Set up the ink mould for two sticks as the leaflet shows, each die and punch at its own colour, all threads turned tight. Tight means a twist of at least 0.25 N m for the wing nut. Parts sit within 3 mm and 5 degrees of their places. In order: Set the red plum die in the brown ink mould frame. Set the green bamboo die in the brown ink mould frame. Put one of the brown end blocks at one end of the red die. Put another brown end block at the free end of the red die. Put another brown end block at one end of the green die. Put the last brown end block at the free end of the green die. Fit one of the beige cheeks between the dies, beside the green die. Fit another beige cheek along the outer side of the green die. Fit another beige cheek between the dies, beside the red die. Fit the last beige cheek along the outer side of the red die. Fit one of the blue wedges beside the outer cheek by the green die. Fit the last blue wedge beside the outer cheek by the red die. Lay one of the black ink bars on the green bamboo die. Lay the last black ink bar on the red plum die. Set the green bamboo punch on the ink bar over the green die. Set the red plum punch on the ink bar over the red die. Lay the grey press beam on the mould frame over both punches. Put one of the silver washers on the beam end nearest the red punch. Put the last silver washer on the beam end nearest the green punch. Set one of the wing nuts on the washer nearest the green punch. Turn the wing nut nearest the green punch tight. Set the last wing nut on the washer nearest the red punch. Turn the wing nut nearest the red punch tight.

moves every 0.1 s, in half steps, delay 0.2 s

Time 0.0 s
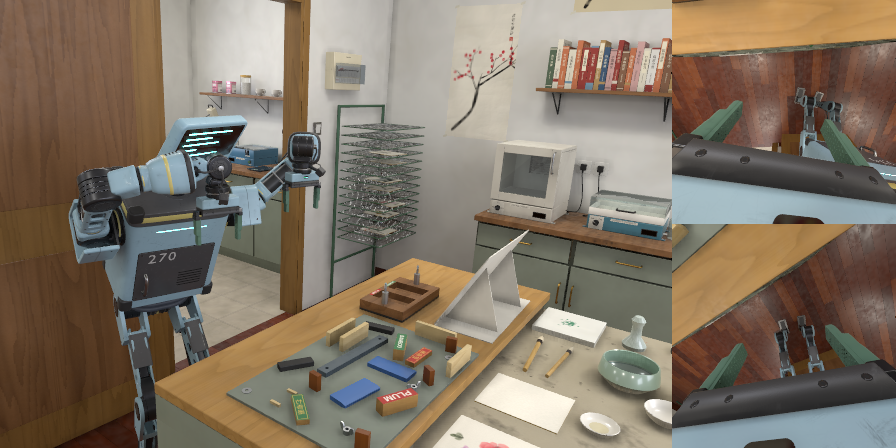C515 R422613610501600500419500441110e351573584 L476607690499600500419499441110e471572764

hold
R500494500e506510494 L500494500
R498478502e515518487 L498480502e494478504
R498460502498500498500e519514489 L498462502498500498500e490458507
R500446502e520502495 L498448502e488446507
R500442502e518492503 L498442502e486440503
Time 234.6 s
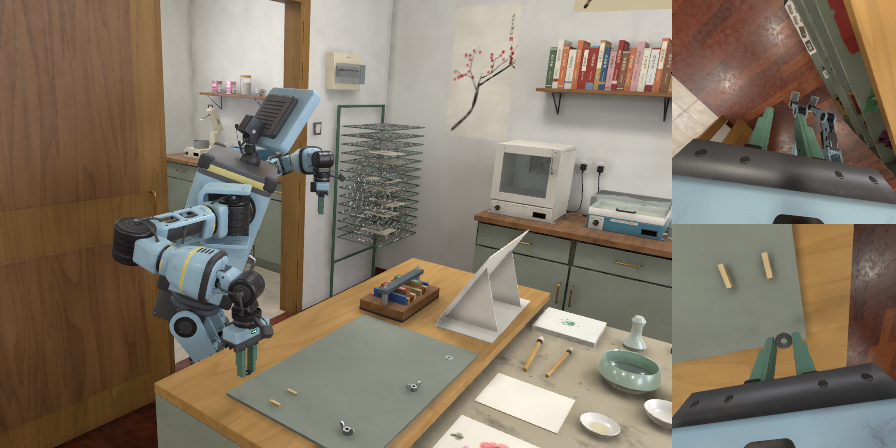C515 R454670532500600500441500419023e383597553 L492628767500600500508500400030e445589827

R500500500
hold
R506496506
R515492519
R532488538
R555482559e535502478
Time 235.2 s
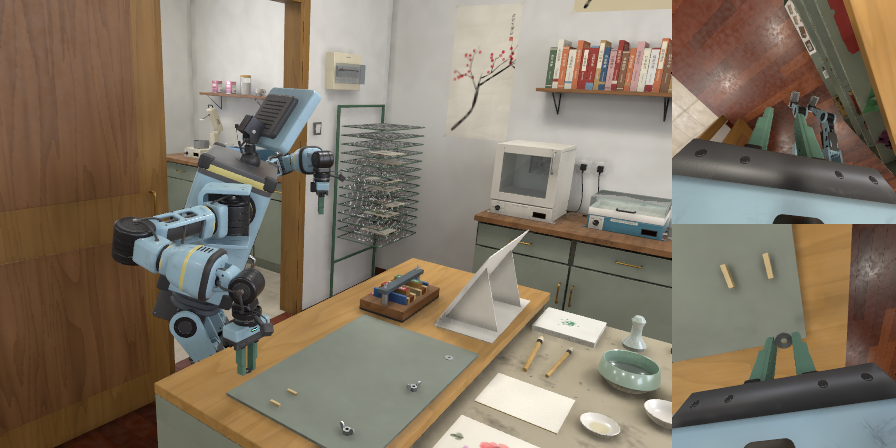C515 R455669533500600500441500419023e384597553 L492628767500600500508500400030e445589827

R576482572e558506467
R590484573e580508460
R598486573e596508459
R600486575e606504462
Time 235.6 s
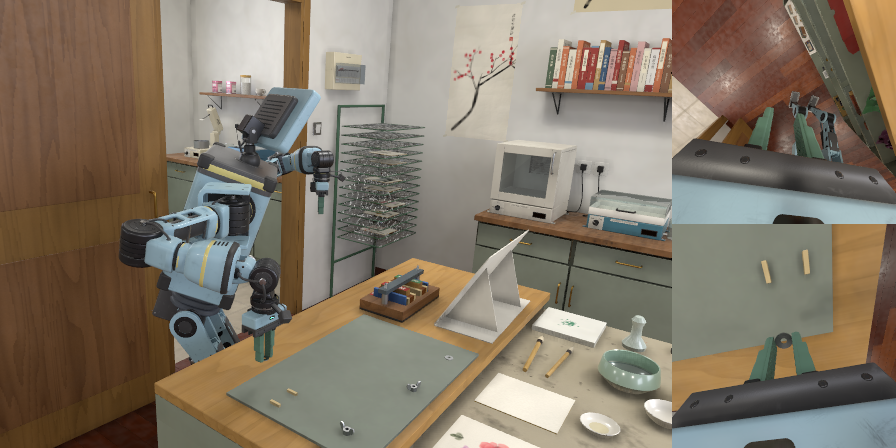C515 R469666546500600500441500419023e396597546 L492628767500600500508500400030e445589827

R594486579e609504470
R589486585
R581488594
R573488598
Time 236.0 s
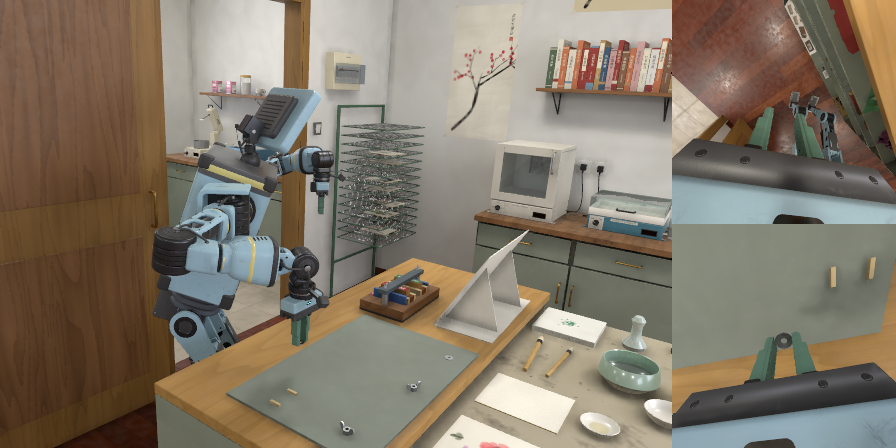C515 R490663562500600500441500419023e421598540 L492629767500600500508500400030e445589827

R564488603
R556486609
R550486611
R546486614e614494534
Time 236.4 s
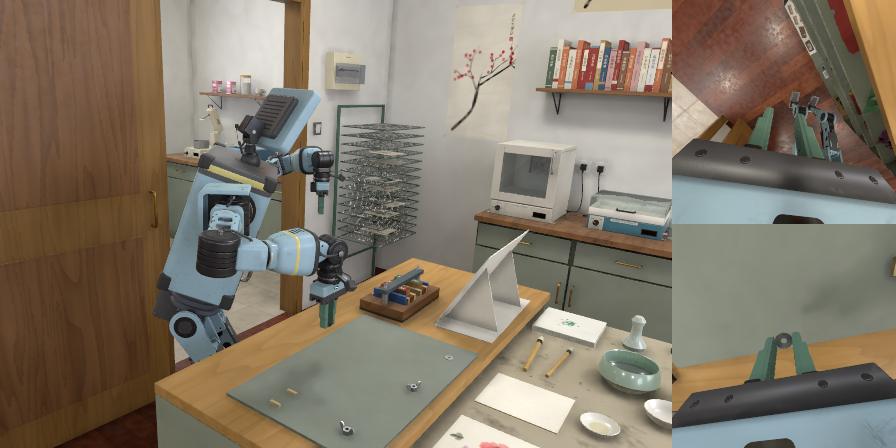C515 R506660584500600500441500419023e447598541 L492628767500600500508500400030e445589827

R548486612e617488548
R558484607
R566486603
R572486600
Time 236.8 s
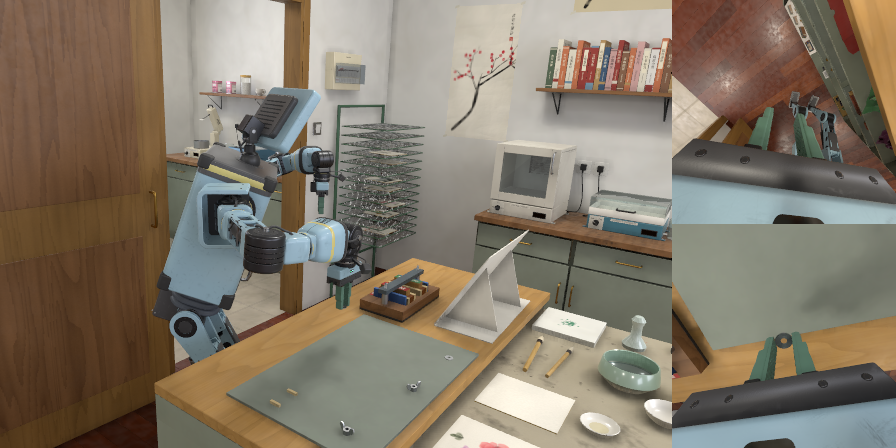C515 R517656609500600499441499419023e473596551 L492628767500600500508500400030e445589827

R573484598
R575484598e585488587
R575486596e575486592
R573488594e565492595
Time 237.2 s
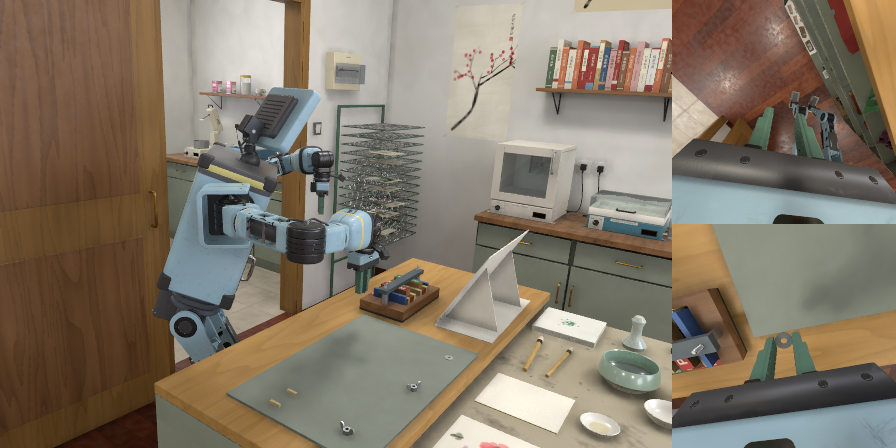C515 R533653631499600500441499419023e494595569 L492628767500600500508500400030e445589827

R565496583e553498587
R549508561
R530516538
R513518515
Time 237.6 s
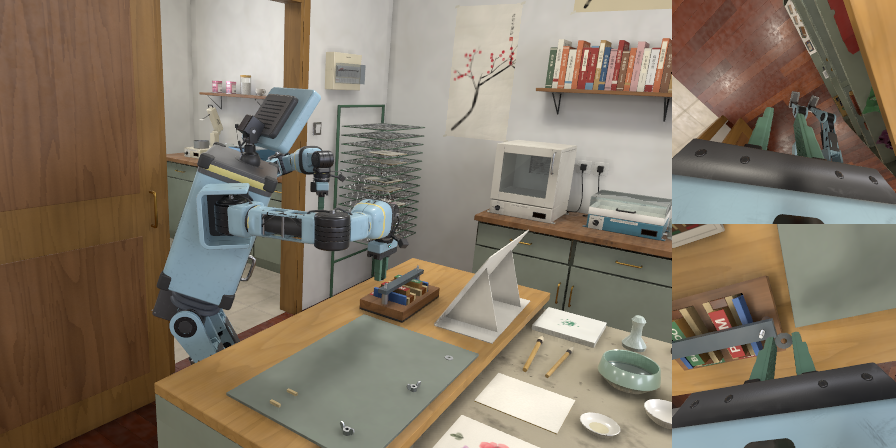C515 R548651650499600500441499419023e506594588 L492629767500600500508500400030e445589827

R502516502500500498500
hold
hold
hold
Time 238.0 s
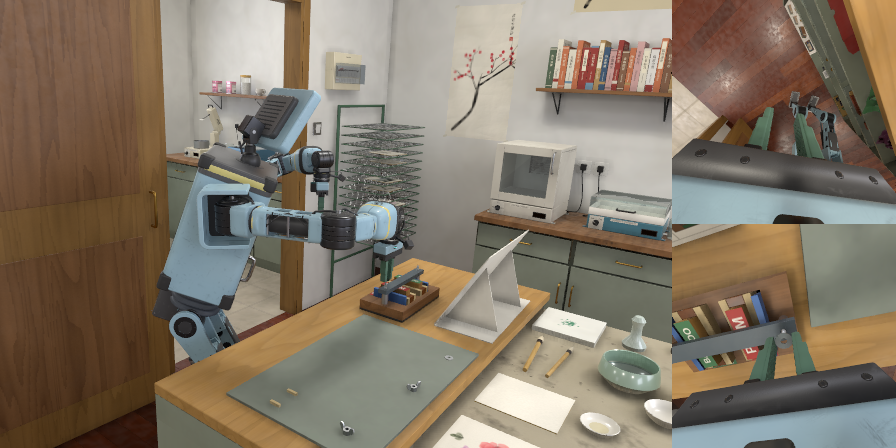C515 R550654653500600500441500419023e507596590 L492628767500600500508500400030e445589827

R502502500
R502508500
R500510500
R500510500
R500508500
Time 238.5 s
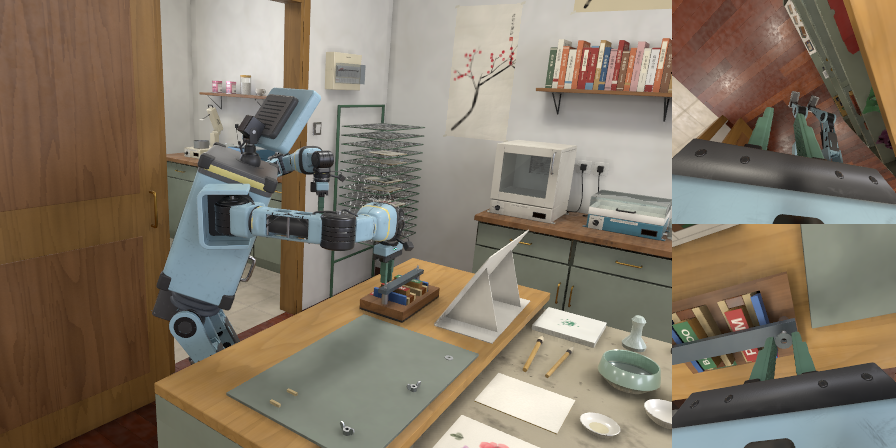C515 R551656653500600500441500419023e507597591 L492628767500600500508500400030e445589827

R500510500
R500512500
R500512500
R500510500
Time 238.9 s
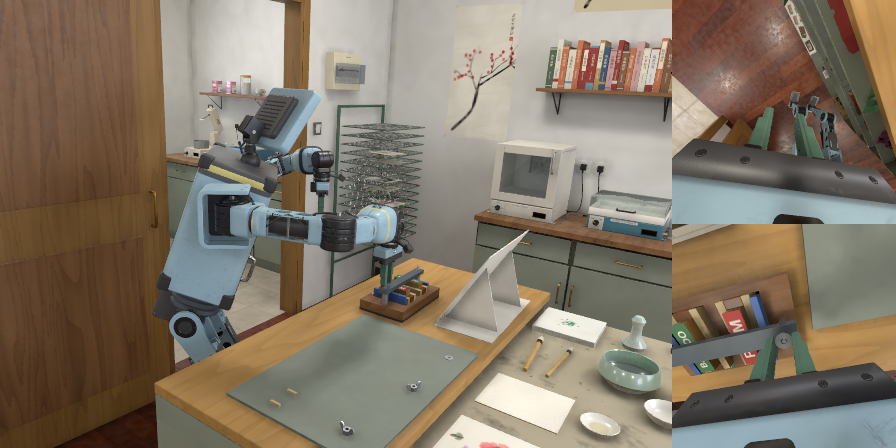C515 R551658653500600500441500419023e507598591 L492628767500600500508500400030e445589827

R500510500
R500510500
R500508500
R500506500
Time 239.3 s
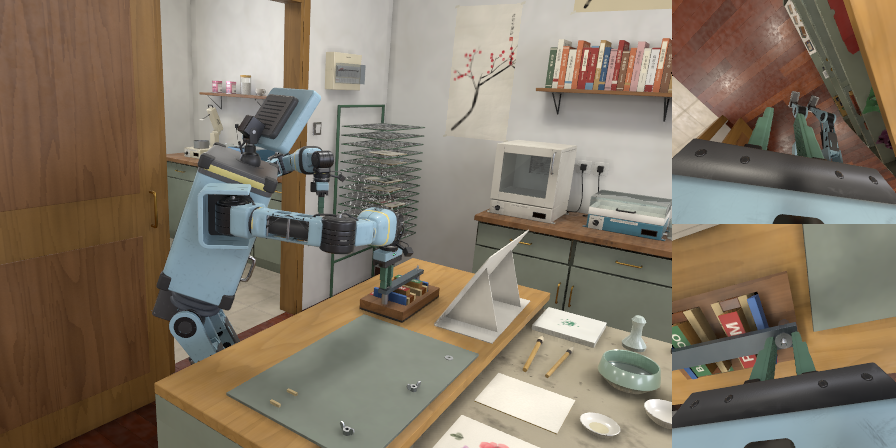C515 R551660653500600500441500419023e507599591 L492628767500600500508500400030e445589827

hold
hold
R500500500500500500510
R500500500500500500507
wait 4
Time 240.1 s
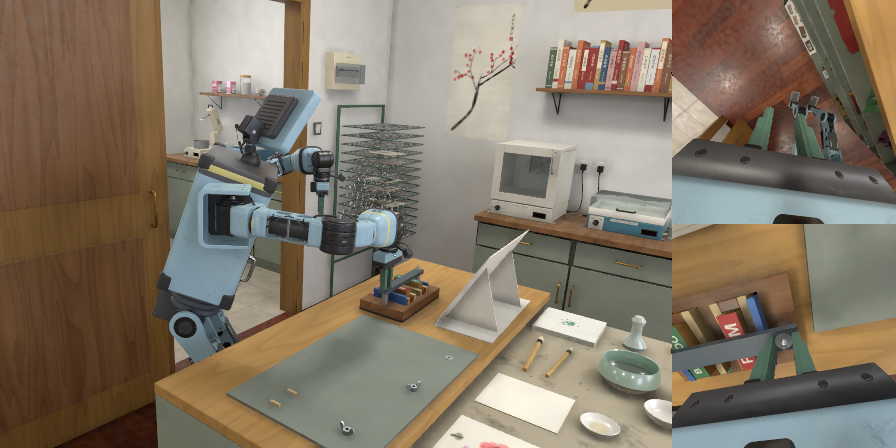C515 R551661653500600500441500419023e507599591 L492628767500600500508500400030e445589827

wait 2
R500498500
R500490500
R500480500
R500468500
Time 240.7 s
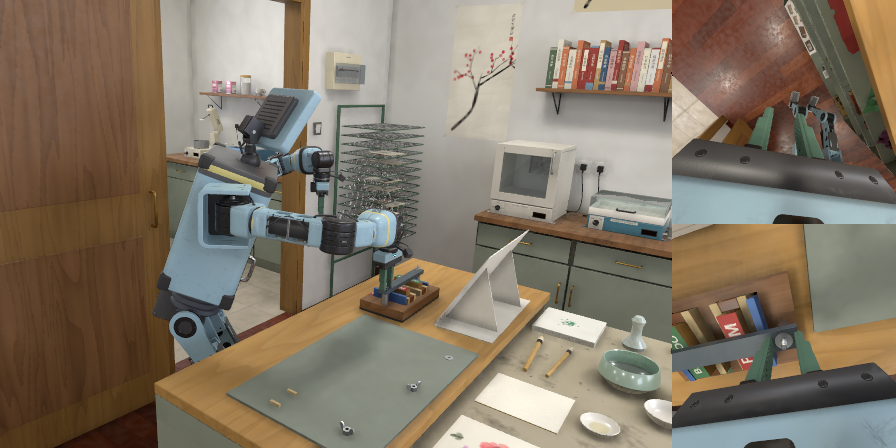C515 R551661653500600500441500419030e507599591 L492628767500600500508500400030e445589827

R500462500
R500468500
R500478500
R500488500
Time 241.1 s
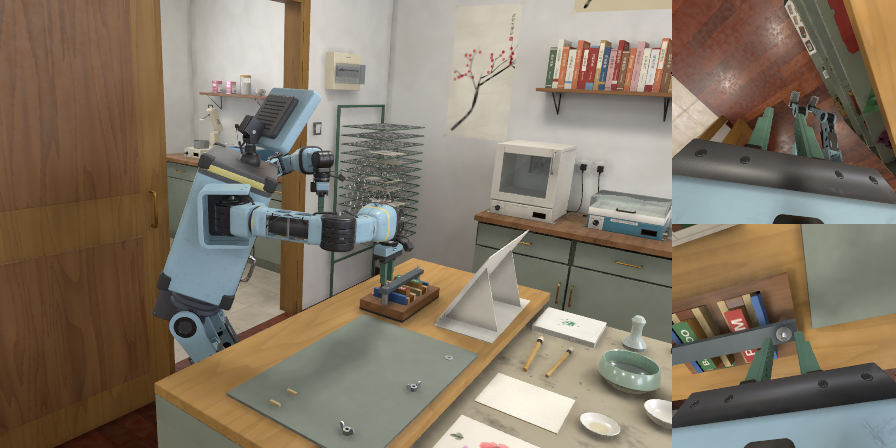C515 R551654654501600500441500419030e507596590 L492628767500600500508500400030e445589827

hold
R500500500
hold
B500500501
B502501511
B507503528
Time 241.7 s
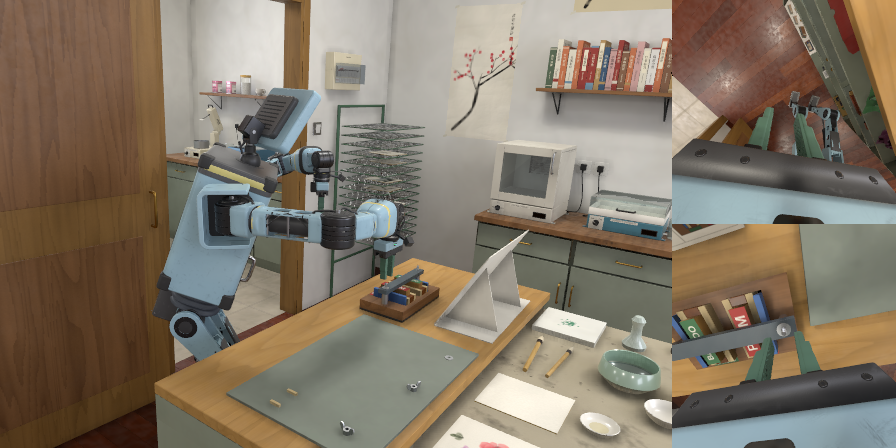C515 R551651653500600500441500419030e507595591 L492628767500600500508500400030e445589827

B511506545
B513508555
B513508557
B512507552
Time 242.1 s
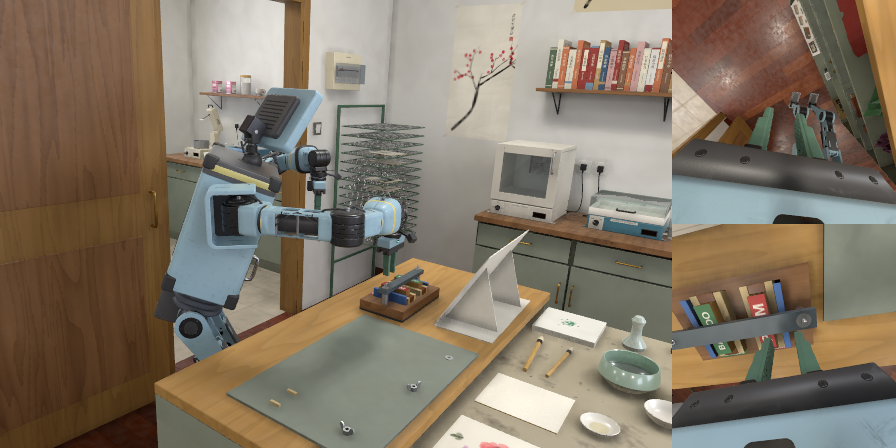C515 R556652669501600500449500414030e521595605 L487628777500600500518500402030e432589832

B509505540
B505502521
hold
hold
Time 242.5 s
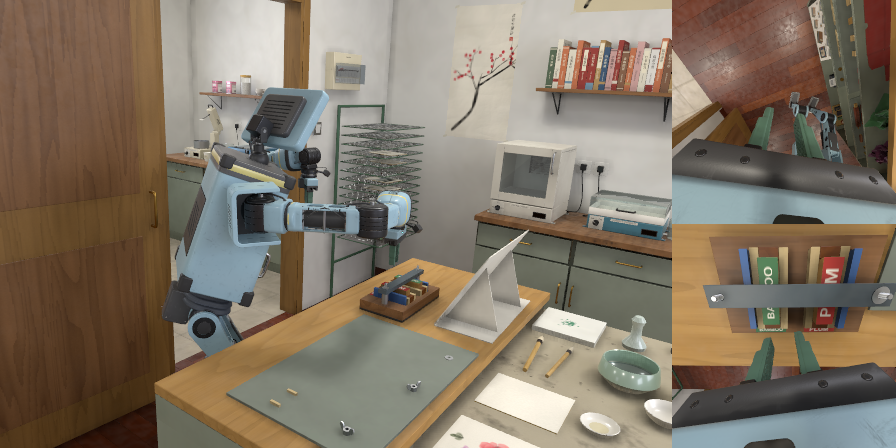C515 R561652693500600500462500407030e534595622 L477629790500600500532500405030e417589836

hold
hold
hold
hold
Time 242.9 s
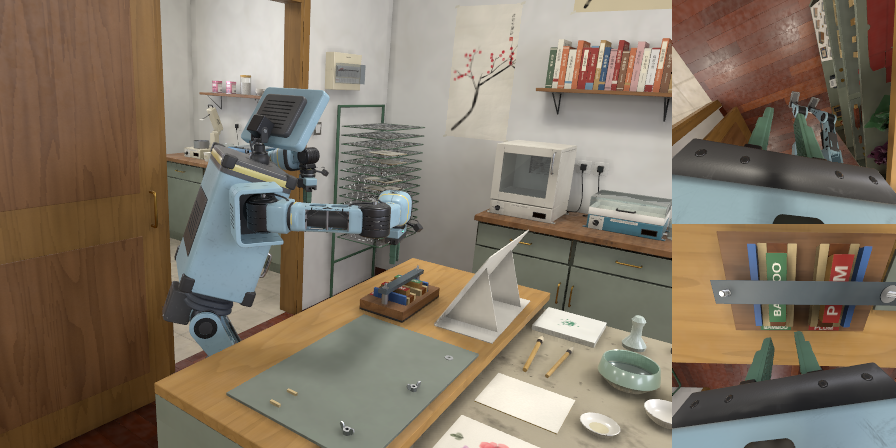C515 R561651692501600500462500407030e534595621 L477628789500600500532500405030e417589836

hold
R500500496
R501500484
R504500464500502500505
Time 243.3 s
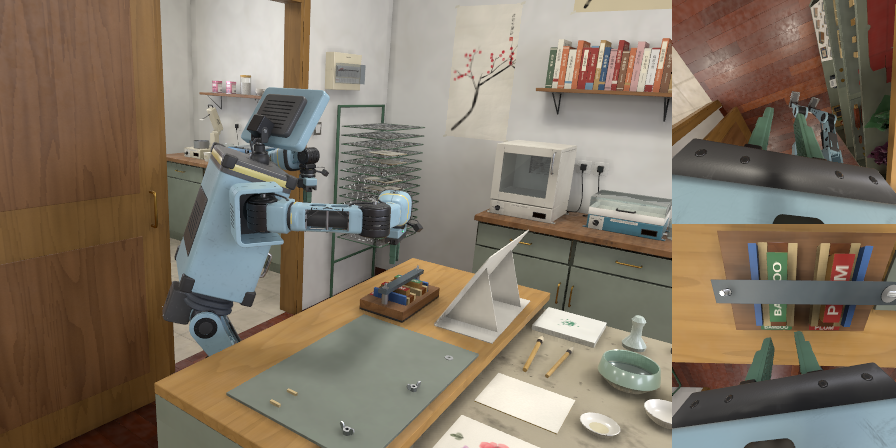C515 R561652693501600500462500407030e534595621 L477628789500600500532500405030e418589836

R508502429500506500500
R513502401500508500507
R514502385500508500500e469498408
R515504379500508500500e463496408
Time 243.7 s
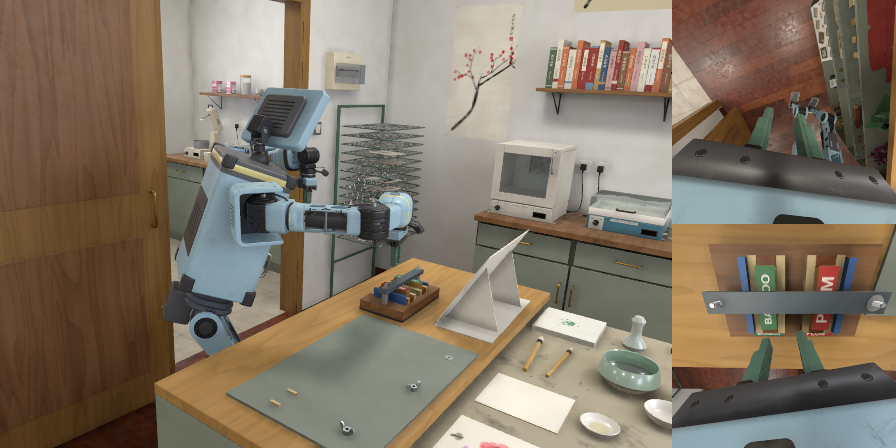C515 R563652678501600500459500409039e531596608 L477628789500600500532500405030e417589836

R517502379500508500500
R517504379500508502500
R521502379500508500500
R523504379498508500500
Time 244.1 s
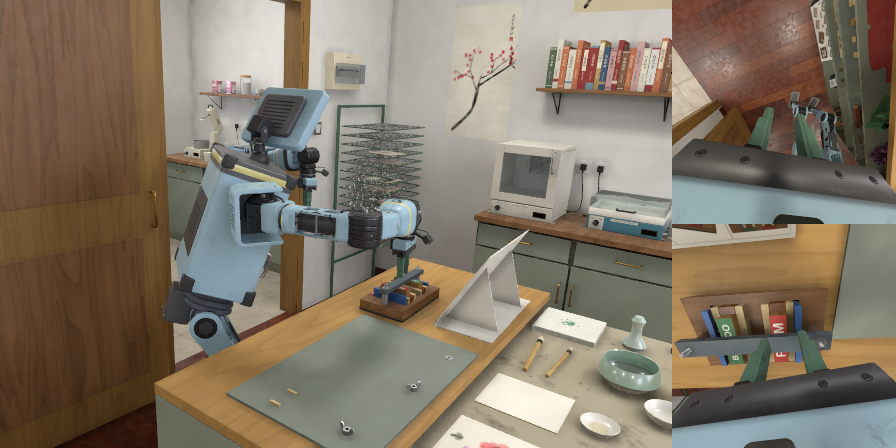C515 R566652655501600500454501411039e522596589 L477629789500600500532500405030e417589836

R523508381498508500500e457500446
R526516382500508500500e459500454
R530524386500508500500e466504464
R534530386498506500500
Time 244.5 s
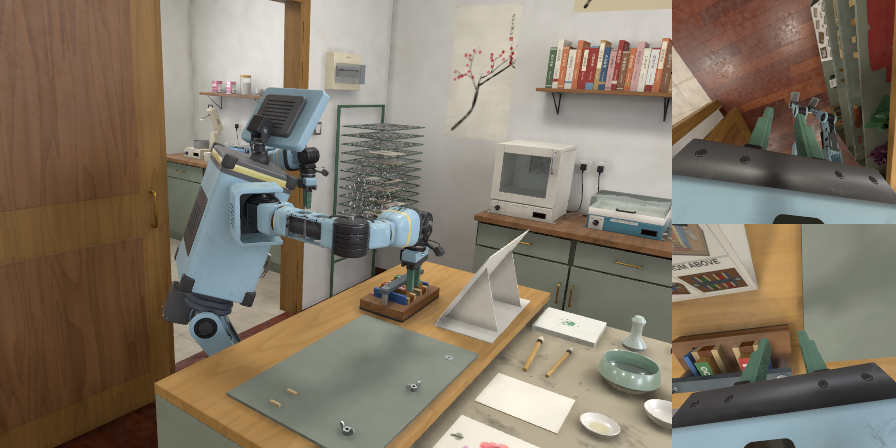C515 R571654628500600500449500414039e512597576 L477628789500600500532500405030e417589836

R538534388498506500500
R542530392500506500500
R546530391500506500500
R546532395500506500500
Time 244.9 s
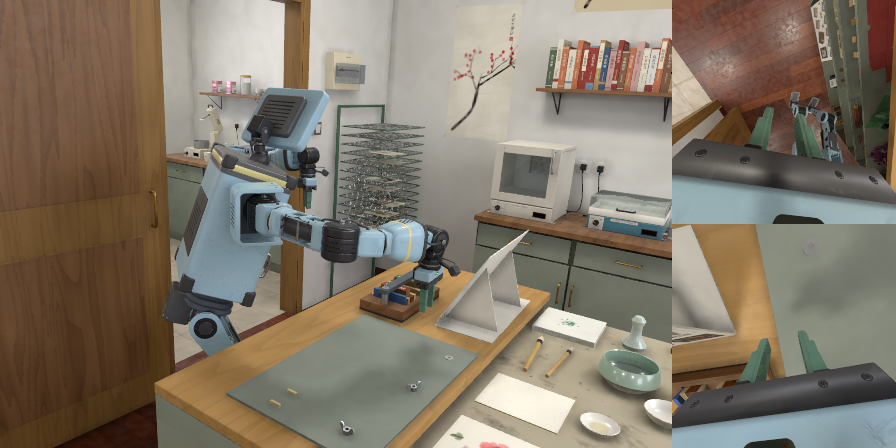C515 R578660603500600500445500417039e508599573 L477628789500600500532500405030e418589836

R541536412
R533542436498502498500e523512525
R520550463498502498500e517514521
R509552485e513518515
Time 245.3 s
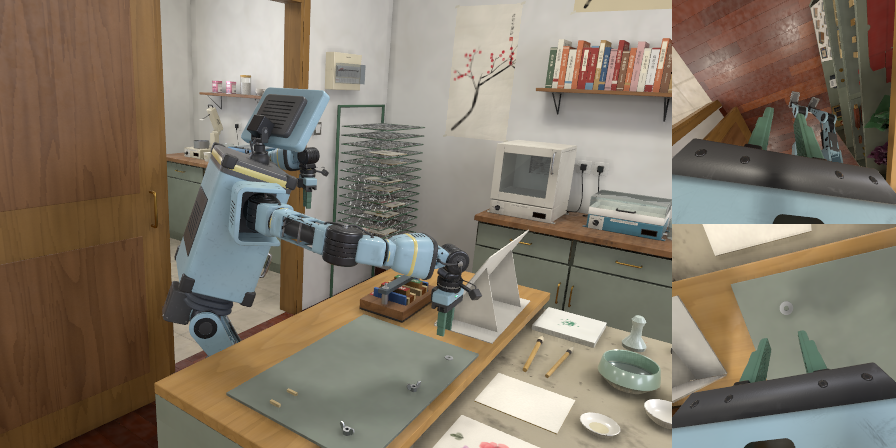C515 R587668582500600501442500419039e512602577 L477628789500600500532500405030e417589836

R502544498
R502526502
R500512502
hold
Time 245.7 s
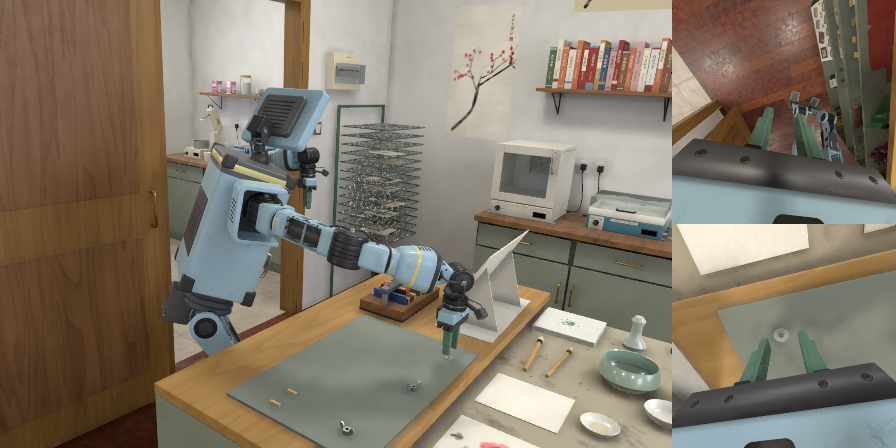C515 R589678579500600500441500419039e514606579 L477628789500600500532500405030e418589836

hold
hold
R502504502
R502508504
R502514506
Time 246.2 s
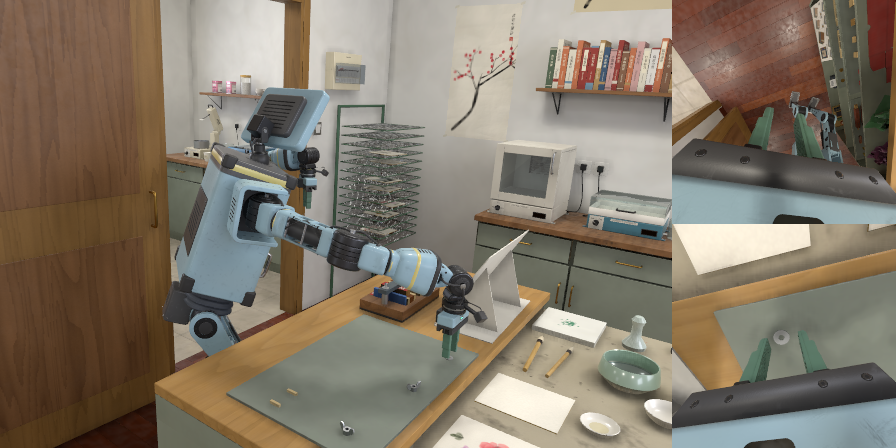C515 R589679579500600500441500419039e514606579 L477628789500600500532500405030e418589836

R500518504
R500516502
R500512500
hold
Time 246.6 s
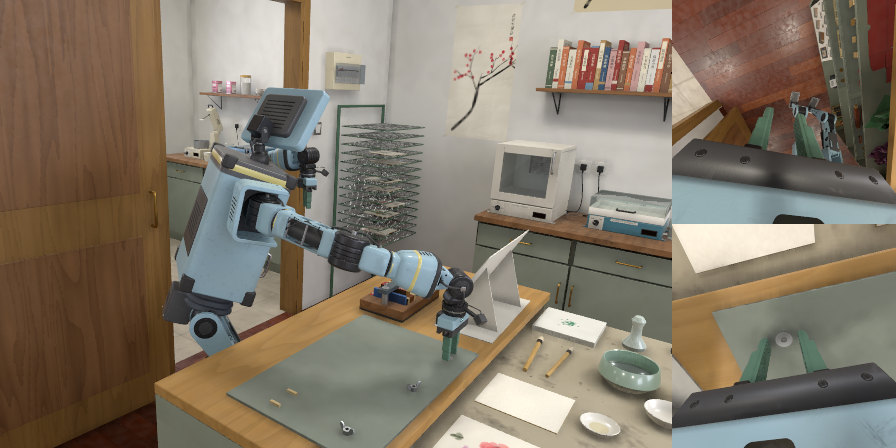C515 R589682580500600500441500419039e515607580 L477628789500600500532500405030e418589836

R500506500
R500506500500500502500
R500506500500500502479
hold
